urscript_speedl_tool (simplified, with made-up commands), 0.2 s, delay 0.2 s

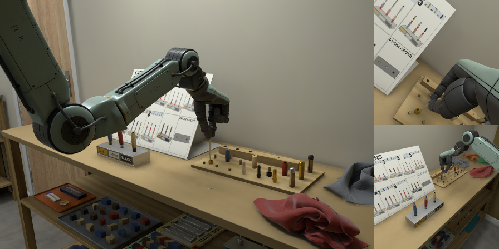R 58 303 1039, 4 100 4, 65 -6 76, 0, tips 20 46 149, 22 65 151, 8 53 77, -13 51 68. Camera 414, -1 26 97, 100 4 0

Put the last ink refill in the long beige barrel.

speedl(in_tool([-0.002, -0.020, -0.038, 0.00, 0.00, 0.00]), a=5)
rq_move(255)
set_thumb([0.000, 0.000, 0.000])
set_index([0.000, 0.000, 0.000])
set_middle([0.000, 0.000, 0.000])
set_ring([0.000, 0.000, 0.000])
